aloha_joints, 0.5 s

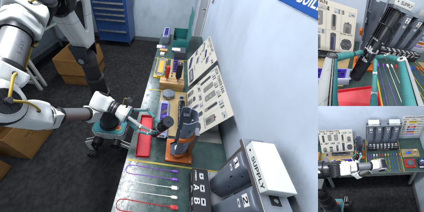R joints 46 73 -118 117 -50 -77 -121, 466 -364 180, 93 -20 -32, -28 -93 -23, 31, tips 0 -33 198, 9 15 196, 2 15 192. Torso joints 481. Base. Camera 500 -735 754, -5 67 -74, 99 12 4
[0.799, 1.268, -2.065, 2.050, -0.864, -1.338, -2.120, 0.18, 0.000, -0.033, 0.198, 0.009, 0.015, 0.196, 0.002, 0.015, 0.192, 0.481, 0.000, 0.000, 0.000]

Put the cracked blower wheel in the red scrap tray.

[0.862, 1.253, -1.963, 2.295, -0.369, -1.411, -2.208, 0.09, 0.000, 0.003, 0.187, -0.015, -0.009, 0.181, 0.015, -0.009, 0.182, 0.481, 0.000, 0.000, 0.000]
